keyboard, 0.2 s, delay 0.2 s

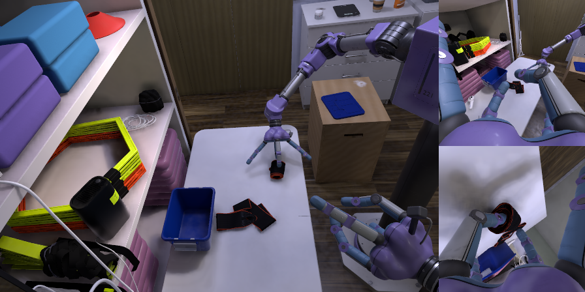R 129 1092 959, -3 66 -75, -4 -75 -66, 36, tips 0 -27 178, 146 0 157, 0 28 178, -146 0 157. L 192 606 368, -53 19 82, 60 -60 53, 24, tips 0 22 179, 146 0 157, 0 -22 179, -146 0 157. Camera 1140, -10 69 71, 99 15 0

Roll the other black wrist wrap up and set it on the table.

R> r6 w15 q4 x1 L> x1
